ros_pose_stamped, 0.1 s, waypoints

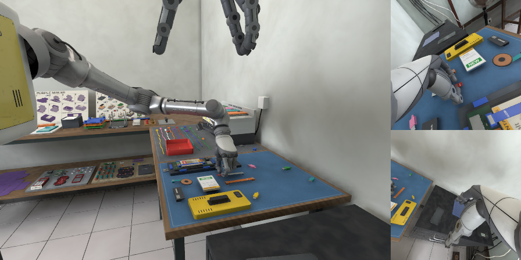R 514 -68 409, 0 0 -100, 100 0 0, 104, tips 9 -10 133, 25 112 135, 7 113 135, -11 113 131. L 612 304 9, -10 -7 -99, -24 97 -4, 7, tips 17 -34 123, 18 -67 124, 7 -47 78, -11 -44 71. Base. Camera 491 -381 364, 4 97 -25, 100 -4 -2
right_pose: {position: {x: 0.5144, y: -0.0678, z: 0.4088}, orientation: {x: 0.707, y: 0.707, z: -0.002, w: 0.000}}
right_gripper: {position: 0.1037}
right_thumb: {thumb_x: 0.0088, thumb_y: -0.0100, thumb_z: 0.1331}
right_index: {index_x: 0.0249, index_y: 0.1122, index_z: 0.1349}
right_middle: {middle_x: 0.0065, middle_y: 0.1127, middle_z: 0.1353}
right_ring: {ring_x: -0.0114, ring_y: 0.1131, ring_z: 0.1313}
left_pose: {position: {x: 0.6118, y: 0.3038, z: 0.0090}, orientation: {x: 0.122, y: -0.991, z: 0.027, w: 0.051}}
left_gripper: {position: 0.0069}
left_thumb: {thumb_x: 0.0169, thumb_y: -0.0341, thumb_z: 0.1227}
left_index: {index_x: 0.0182, index_y: -0.0671, index_z: 0.1235}
left_middle: {middle_x: 0.0070, middle_y: -0.0474, middle_z: 0.0782}
left_ring: {ring_x: -0.0109, ring_y: -0.0437, ring_z: 0.0712}
base: {forward: 0.0000, left: 0.0000, turn_left: 0.000}

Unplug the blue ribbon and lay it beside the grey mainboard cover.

right_pose: {position: {x: 0.5144, y: -0.0683, z: 0.4087}, orientation: {x: 0.707, y: 0.707, z: -0.001, w: 0.000}}
left_pose: {position: {x: 0.6113, y: 0.3030, z: 0.0117}, orientation: {x: 0.121, y: -0.991, z: 0.026, w: 0.052}}
left_gripper: {position: 0.0001}
left_thumb: {thumb_x: 0.0180, thumb_y: -0.0404, thumb_z: 0.1205}
left_index: {index_x: 0.0192, index_y: -0.0620, index_z: 0.1216}
left_middle: {middle_x: 0.0070, middle_y: -0.0473, middle_z: 0.0772}
left_ring: {ring_x: -0.0109, ring_y: -0.0437, ring_z: 0.0682}
base: {forward: 0.0006, left: -0.0006, turn_left: 0.000}
